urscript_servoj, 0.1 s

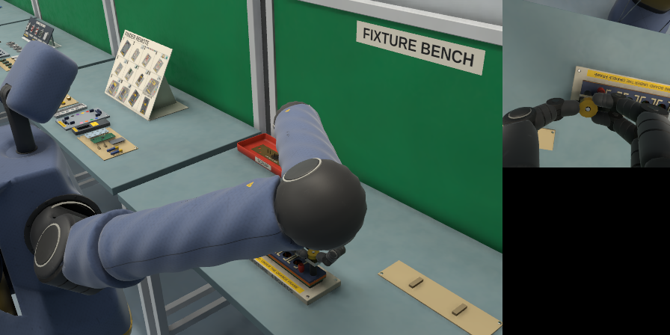R joints 138 53 -126 130 -76 23 56, 575 -316 93, 1 0 -100, -26 96 0, 17, tips 0 -21 158, 15 19 159, -15 19 160. Torso joints 465. Base. Camera -37 -1177 927, 41 77 -49, 87 -50 -5
servoj([2.4104, 0.9292, -2.1962, 2.2726, -1.3293, 0.3989, 0.9739])
rq_move(227)
set_thumb([0.000, -0.021, 0.158])
set_index([0.015, 0.019, 0.159])
set_middle([-0.015, 0.019, 0.160])
set_torso([0.465])
set_base([0.000, 0.000, 0.0000])

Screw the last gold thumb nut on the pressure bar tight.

servoj([2.4053, 0.9388, -2.1867, 2.2764, -1.3342, 0.4012, 1.3908])
rq_move(252)
set_thumb([0.000, -0.015, 0.155])
set_index([0.015, 0.014, 0.158])
set_middle([-0.015, 0.015, 0.158])
set_torso([0.466])
set_base([0.000, 0.000, -0.0002])
